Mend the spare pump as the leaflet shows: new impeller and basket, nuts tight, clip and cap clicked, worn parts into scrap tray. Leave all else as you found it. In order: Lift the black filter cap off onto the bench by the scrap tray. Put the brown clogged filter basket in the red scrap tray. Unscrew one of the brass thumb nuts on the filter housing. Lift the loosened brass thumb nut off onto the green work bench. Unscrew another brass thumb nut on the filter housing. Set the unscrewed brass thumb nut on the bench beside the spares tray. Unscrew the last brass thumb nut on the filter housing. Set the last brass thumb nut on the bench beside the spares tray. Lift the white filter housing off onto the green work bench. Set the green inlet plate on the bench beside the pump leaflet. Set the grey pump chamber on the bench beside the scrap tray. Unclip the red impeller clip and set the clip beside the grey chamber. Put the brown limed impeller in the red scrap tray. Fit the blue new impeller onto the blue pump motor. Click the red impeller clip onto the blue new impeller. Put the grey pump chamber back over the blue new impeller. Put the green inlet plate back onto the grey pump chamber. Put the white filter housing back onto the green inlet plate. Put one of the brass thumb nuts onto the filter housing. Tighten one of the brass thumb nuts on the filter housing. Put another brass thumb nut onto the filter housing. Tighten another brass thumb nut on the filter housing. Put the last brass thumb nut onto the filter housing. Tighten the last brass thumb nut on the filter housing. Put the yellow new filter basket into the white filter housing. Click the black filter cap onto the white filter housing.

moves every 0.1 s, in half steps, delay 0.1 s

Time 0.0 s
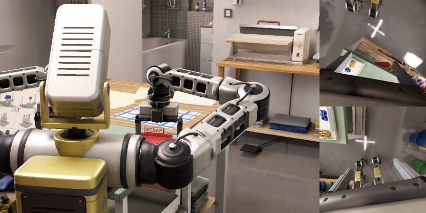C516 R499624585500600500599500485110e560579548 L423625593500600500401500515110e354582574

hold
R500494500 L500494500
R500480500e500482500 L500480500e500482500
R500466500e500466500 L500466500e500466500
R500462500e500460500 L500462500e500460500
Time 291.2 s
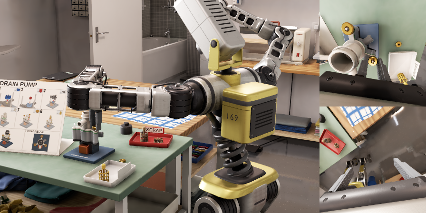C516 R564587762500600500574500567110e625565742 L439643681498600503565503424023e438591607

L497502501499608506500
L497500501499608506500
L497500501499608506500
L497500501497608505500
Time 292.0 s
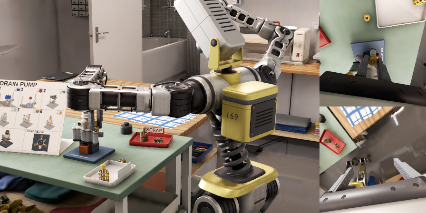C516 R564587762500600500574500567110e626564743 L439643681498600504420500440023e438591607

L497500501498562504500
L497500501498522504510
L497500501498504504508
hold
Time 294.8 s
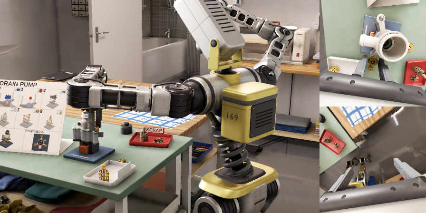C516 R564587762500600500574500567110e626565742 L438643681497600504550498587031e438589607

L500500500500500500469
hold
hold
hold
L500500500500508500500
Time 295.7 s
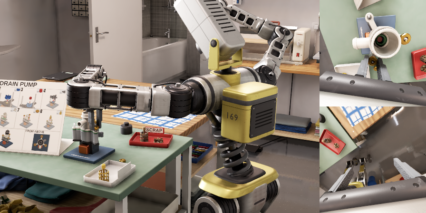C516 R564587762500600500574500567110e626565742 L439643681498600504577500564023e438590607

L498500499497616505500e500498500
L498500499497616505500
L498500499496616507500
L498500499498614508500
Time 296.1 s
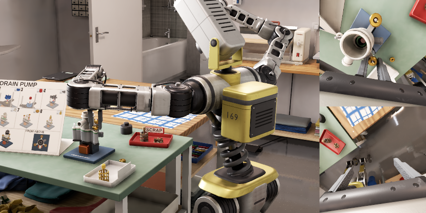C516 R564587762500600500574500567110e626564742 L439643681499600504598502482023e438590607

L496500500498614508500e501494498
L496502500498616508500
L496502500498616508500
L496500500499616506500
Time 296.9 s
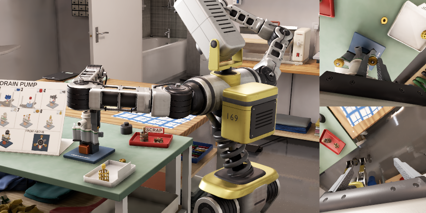C516 R564587762500600500574500567110e625565742 L439643681498600503465502406023e438591607

L496502503497614505500
L496502503497606505500
L496500503498568504500
L496500503501524503510
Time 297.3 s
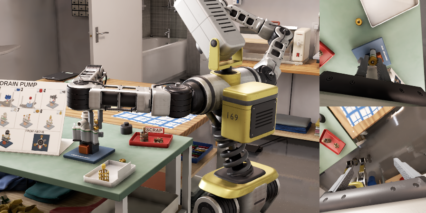C516 R564587762500600500574500567110e626565742 L439643681498600503407500464023e438591607

L496500503501504503508
hold
hold
L502500501500490500500
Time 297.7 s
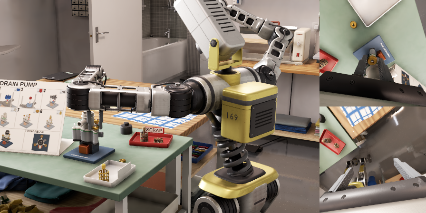C516 R564587762500600500574500567110e626565743 L438643681498600504403499475031e438591607

L502500501501450498500
L500498500502408496500
L500484500504390497500e501486498
L500472500504386497500
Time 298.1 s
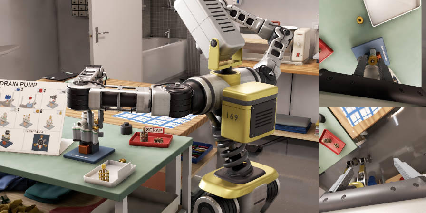C516 R564587762500600500574500567110e626565742 L438643681498600503419500442031e438591607

L500478500504384497500
L500492500503384495500
L501500498503386495500
L502500496502386496500e501492498
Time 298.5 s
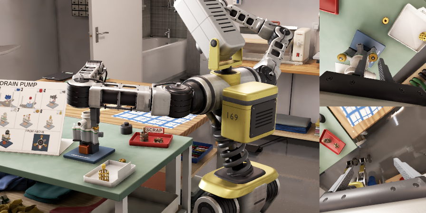C516 R564587762500600500574500567110e626565742 L438639681497600504492503400031e438589607

L501500498504384497500
L502500501504384497500
L499500502504384495500
L498500504504386495500
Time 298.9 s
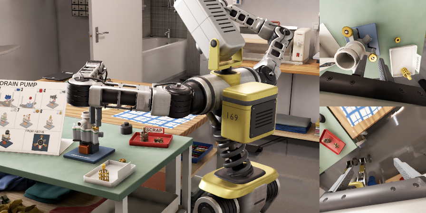C516 R564587762500600500574500567110e626565742 L439639681497600503571504430031e438588607

L497500501503386495500
L500502500502384496500e501492498
L500516500504384497500
L499528502504386497500
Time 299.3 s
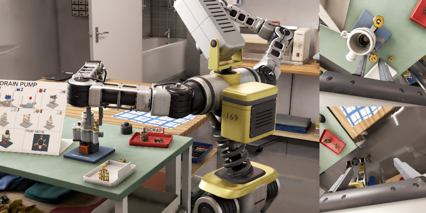C516 R564587762500600500574500567110e626565742 L438639681498600503600502510031e438588607

L500524500503386495500
L500508500502392496500
L500500500501432498500
hold
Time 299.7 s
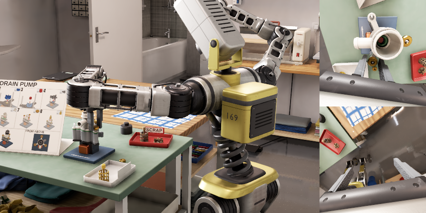C516 R564587762500600500574500567110e625565742 L438643681498600503559499581031e438589607

L500500500
L500500500500500500500
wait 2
L500500500500500500469
hold
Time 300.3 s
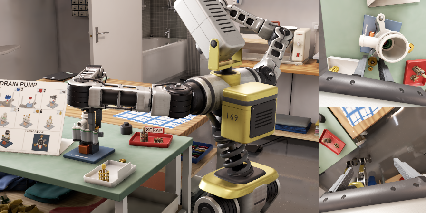C516 R564587762500600500574500567110e625565742 L438643681498600503550498587031e438589607

hold
hold
L500500500500508500500
L500500500499548502500
L501500498498592504500e500498500
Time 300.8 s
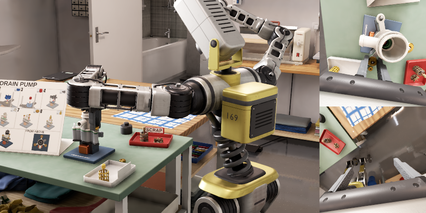C516 R564587762500600500574500567110e625565742 L438643681498600503552498586023e438589607

L501500498497612505500
L501500498497614505500
L499500497496614505500
L499500497495616506500e501494503
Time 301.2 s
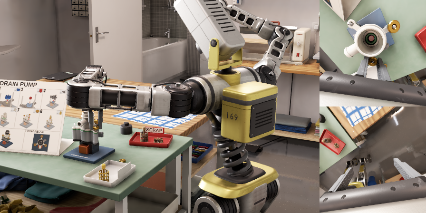C516 R564587762500600500574500567110e626565742 L439643681498600505597501526023e438590606

L497500496496616507500
L496500498496616507500
L496500498496614507500
L496500498498614508500
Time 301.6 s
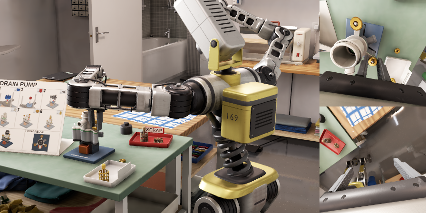C516 R564588762500600500574500567110e625565742 L439643681499600504581503442023e438590607

L496500498498616508500
L494500499498616508500e500498500
L496500500499614506500
L496500500499614506500
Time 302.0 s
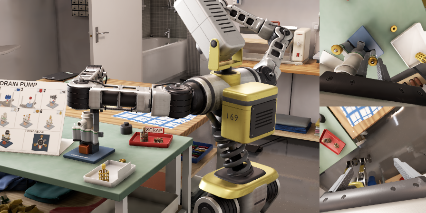C516 R564587762500600500574500567110e626565742 L439643681498600503519503402023e438590607

L495500502499616506500
L495500502499616506500e500498500
L495500502497614505500
L496500503497606505500
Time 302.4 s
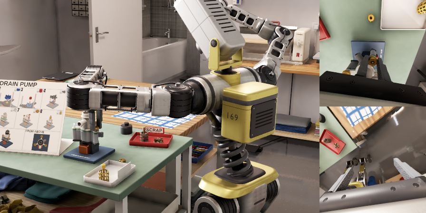C516 R564587762500600500574500567110e626564742 L439643681498600504429501430023e438590606

L496500503497566505500
L496500503500524504510
L496500503501504503508
hold
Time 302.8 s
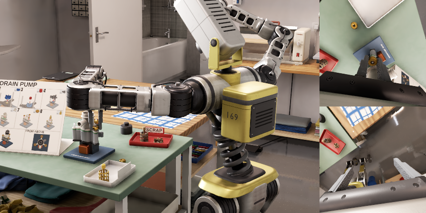C516 R564587762500600500574500567110e626564743 L439643680498600503403499474023e438591606

hold
L500500500499492502500
L500500500501452498500
L500498500504408497500e501490498
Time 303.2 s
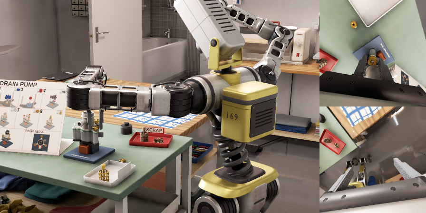C516 R564587762500600500574500567110e626564743 L438643681497600504404498472031e438591607

L500484500504388497500
L500470500504386495500
L500478500503384495500
L500492500503384495500
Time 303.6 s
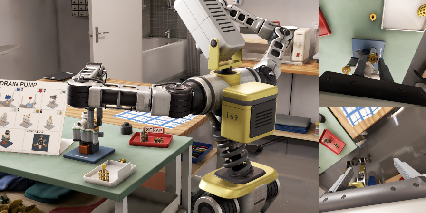C516 R564587762500600500574500567110e626565742 L438640681497600504450502413031e438589606

L502500501504386497500
L502500496504386497500e501492498
L502500496503384495500
L500500500504384495500
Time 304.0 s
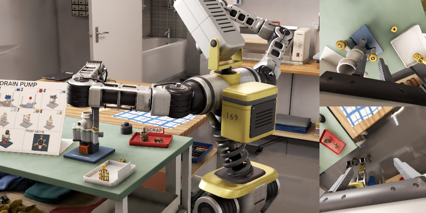C516 R564587762500600500574500567110e626565742 L439639681497600504524504403031e438588606

L499502502504384495500
L498500504504386495500
L499500502502386496500
L500502500502384496500e501492503
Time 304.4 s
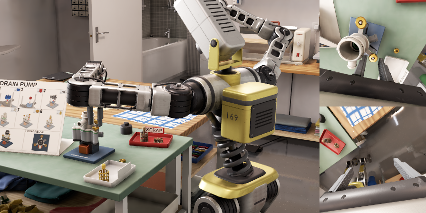C516 R564587762500600500574500567110e626565742 L438639681497600504594504467031e438588606

L500516500504384495500
L500528500504386495500
L500522500502386496500
L500508500502392496500
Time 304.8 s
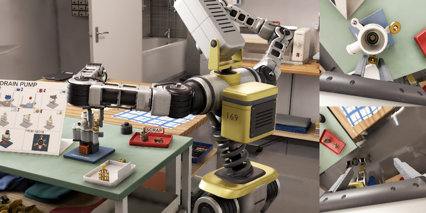C516 R564587762500600500574500567110e626565742 L439642681497600504586500551031e438588606

L500500500503432499500
hold
hold
L500500500500500500500
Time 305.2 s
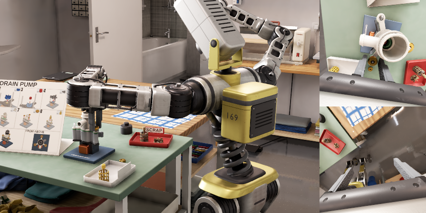C516 R564587762500600500574500567110e626565742 L439643681497600504550498587031e438589607

hold
hold
L500500500500500500469
hold
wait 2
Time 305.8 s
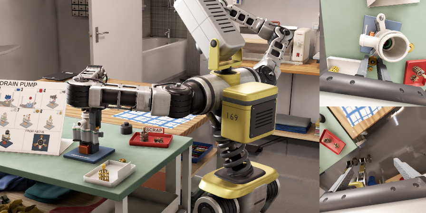C516 R564587762500600500574500567110e626565742 L439643681497600504550498587023e438589607

L500500500498508499500
L500500500497548501500e500496500
L500500500497592501500
L498500499496612503500
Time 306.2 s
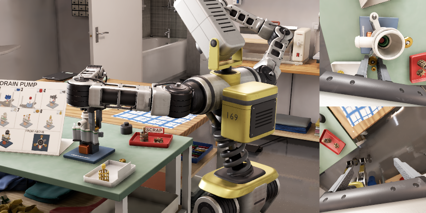C516 R564587762500600500574500567110e626564742 L439643681497600504570499572023e438588607

L498500499497614505500
L498500499497614505500e501494498
L498500499496616507500
L498500499496616507500
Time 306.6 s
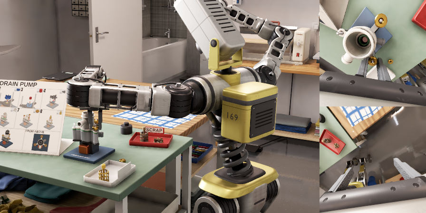C516 R564588762500600500574500567110e626565743 L439643681499600504600501504023e438589606

L496500498496616507500
L496500500498616508500
L496500500498614508500
L496500500499614506500
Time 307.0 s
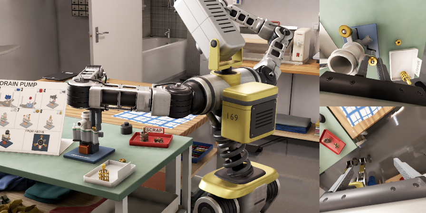C516 R564587762500600500574500567110e626565742 L439643681499600503559503419023e438589607

L496500500499616506500e500498500
L496500500499616506500
L496500500499614506500
L495500502499614506500
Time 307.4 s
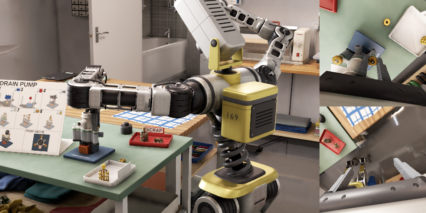C516 R564587762500600500574500567110e626564742 L439643681499600503476502403023e438590607

L495500502499616506500e500498500
L495500502499616506500
L496502503497608505500
L496500503498566504500
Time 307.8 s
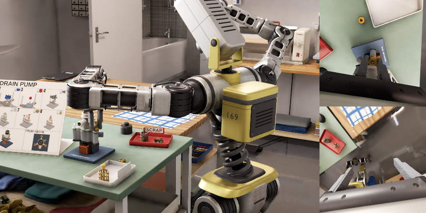C516 R564587762500600500574500567110e626564743 L439643681498600504410500456023e438590606

L496500503501524503510
L496500503501504503508
hold
hold
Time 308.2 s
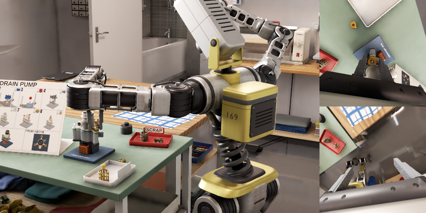C516 R564588762500600500574500567110e626564743 L438644681498600504403499474031e438590607

L500500500500492500500
L500500500501452498500
L500498500502408496500e501490498
L500484500502388496500
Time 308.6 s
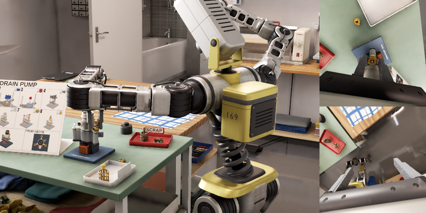C516 R564587762500600500574500567110e626564743 L438644681498600504413500451031e438590607

L500470500504384497500
L502478501504384497500
L501494498503384495500
L501500498503386495500
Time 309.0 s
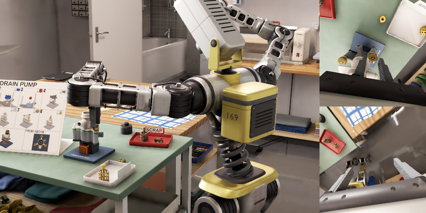C516 R564587762500600500574500567110e626565742 L438639681497600504481503402031e438588607

L501500498502386496500e501492498
L503500499504384497500
L502500501504384497500
L497500501503386495500
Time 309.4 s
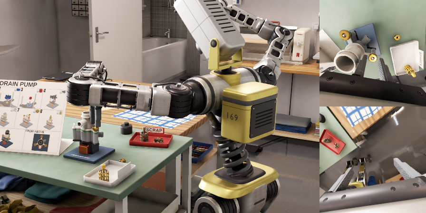C516 R564587762500600500574500567110e626565742 L439639681497600504563505423031e438587607

L496500503503386495500
L499500502502384496500
L500502500504384497500e501492498
L500516500504386497500
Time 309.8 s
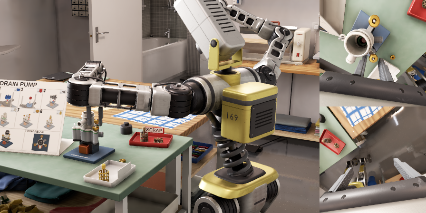C516 R564587762500600500574500567110e626565742 L438639681498600503600502499031e438587607

L500528500502386496500
L500524500502384496500
L500508500504392497500
L500500500504434497500
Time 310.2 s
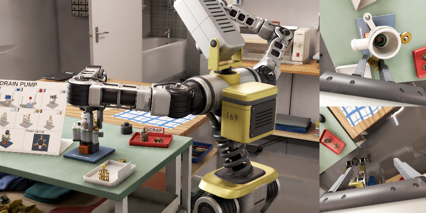C516 R564587762500600500574500567110e626565742 L438644681497600503573500568031e438588607

L500500500501476498500
L500500500
hold
L500498500500502500469
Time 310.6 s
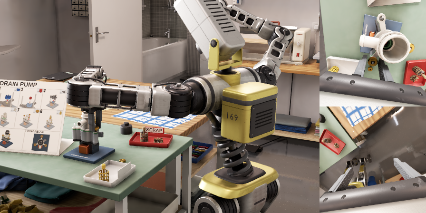C516 R564587762500600500574500567110e626565742 L438644681498600504549498587031e438588607

hold
L500500500
hold
L500500500499508502500
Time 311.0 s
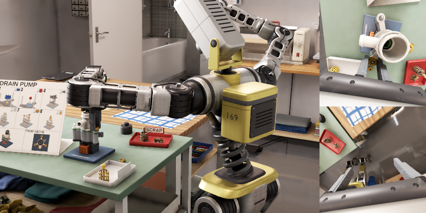C516 R564587762500600500574500567110e626565742 L438644681498600504550498587023e438588607

L500500500499548502500e501492498
L500500500498592504500
L500498500497610505500
L500498500496614505500
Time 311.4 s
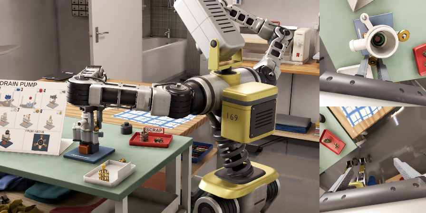C516 R564588762500600500574500567110e625565742 L439644681498600504584499555023e438588607

L498500499495616506500
L498500499496616507500
L498500499497616505500e500498500
L496500498496614507500
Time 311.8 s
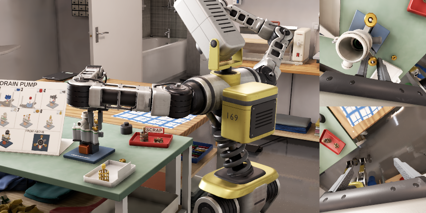C516 R564587762500600500574500567110e626565742 L439644681499600504596502471023e438589607

L496500498498614508500
L496500500498616508500
L496500500499616506500
L496500500499614506500e500498500
